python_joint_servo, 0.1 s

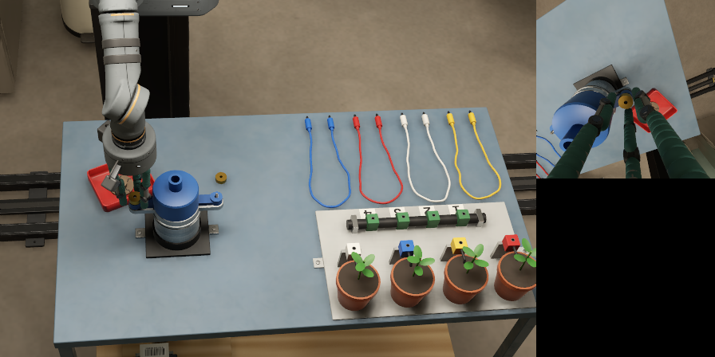R joints 10 -14 42 89 -15 57 150, 631 3 148, 0 0 -100, 32 -95 0, 35. Torso joints 823. Camera 1650 99 1634, -58 10 -81, 7 99 7
arm.servo_j([0.167, -0.238, 0.729, 1.560, -0.264, 0.993, 2.624])
arm.gripper.move(0.035)
torso.move(0.823)

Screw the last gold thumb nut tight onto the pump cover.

arm.servo_j([0.171, -0.243, 0.706, 1.547, -0.277, 1.036, 2.560])
